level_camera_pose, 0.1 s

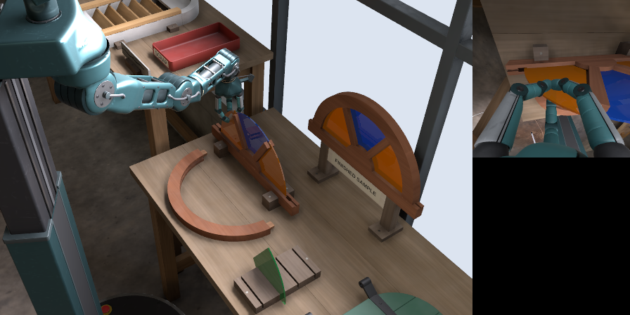R -27 1175 1496, 5 98 -18, 4 -18 -98, 0, tips 0 -6 151, 6 3 151, -10 6 152. Base. Camera 1329, 0 67 74, 100 1 0
R493794624505598482504482402000t500500500i500500500m500500500 B500500500

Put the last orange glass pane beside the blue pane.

R494794624505598481504481402027t500522485i473485477m531481474
